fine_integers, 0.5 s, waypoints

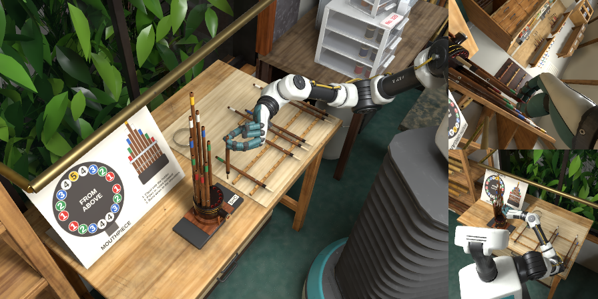R 577 -198 289, 97 22 4, -22 98 -1, 4, tips 15 37 125, 24 56 125, 6 56 126, -10 43 56, -22 42 51. Base. Camera 737 535 1136, -13 -64 -76, -98 19 0
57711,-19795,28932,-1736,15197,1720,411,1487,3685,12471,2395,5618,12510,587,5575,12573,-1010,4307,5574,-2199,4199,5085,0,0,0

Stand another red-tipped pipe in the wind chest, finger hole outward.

59237,-18998,27991,-1315,14818,1086,0,1600,5176,11972,2233,5021,12279,547,4836,12250,-1041,4249,5577,-2144,4155,5124,-8,-6,-1
